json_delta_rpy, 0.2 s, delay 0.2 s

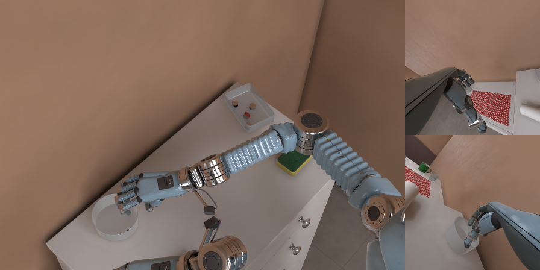R 648 -323 95, 24 -8 -97, 96 15 23, 43, tips 16 60 128, 25 119 127, 6 119 127, -11 119 122, -27 122 106. L 620 -3 348, 0 0 -100, -100 0 0, 108, tips 16 -23 126, 25 -155 127, 6 -155 127, -11 -156 122, -28 -156 103. Camera 526 441 1526, -3 -57 -82, -100 3 2

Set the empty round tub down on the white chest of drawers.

{"right": {"position": {"x": -18.2, "y": -4.3, "z": 20.2}}, "left": {"position": {"x": 0.0, "y": -0.1, "z": 0.0}}}
